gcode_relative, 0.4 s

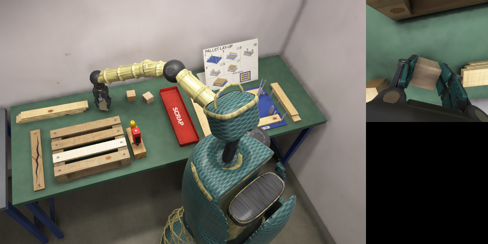R 937 102 81, 0 0 -100, 73 69 0, 54. Base. Camera -232 554 1568, 41 -42 -81, -63 -77 7

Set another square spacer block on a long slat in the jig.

G91 G1 X-29.2 Y-49.7 Z64.9 A-0.2 B0.0 C1.8 S42.4
